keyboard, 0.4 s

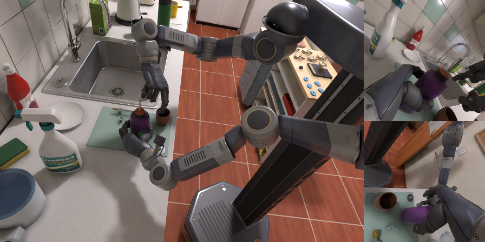R -25 558 584, -21 95 -22, 69 -2 -72, 79, tips 15 0 124, 23 94 126, 7 94 125, -10 40 66, -22 39 59. L -62 627 528, 8 24 97, 100 -1 -8, 60, tips 15 -9 124, 24 -84 125, 6 -84 125, -10 -43 56, -22 -42 51. Base. Camera 720, 11 73 67, 99 -14 0

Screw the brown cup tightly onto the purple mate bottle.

R> d36 f46 w40 i10 e1 l10 x1 L> x15
